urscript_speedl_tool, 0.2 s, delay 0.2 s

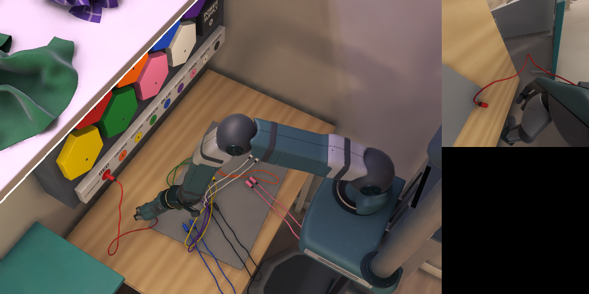R -225 1383 682, -32 75 58, -81 10 -58, 20, tips 17 22 106, 17 69 107, 7 43 74. Base. Camera 1493, 1 83 55, 100 -1 0

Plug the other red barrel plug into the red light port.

speedl(in_tool([0.064, 0.002, 0.088, -0.02, 0.00, 0.04]), a=5)
rq_move(240)
set_thumb([0.002, 0.020, -0.007])
set_index([0.005, -0.024, -0.010])
set_middle([0.000, 0.000, 0.000])
set_base([0.000, 0.000, 0.00])
